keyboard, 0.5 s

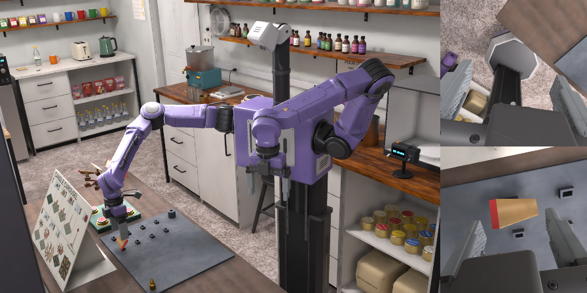R -431 900 1430, 0 100 0, -57 0 82, 72. L 101 630 1164, 0 100 0, -91 0 41, 94. Base. Camera 987, -2 38 93, 100 7 0

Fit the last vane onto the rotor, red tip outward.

R> f28
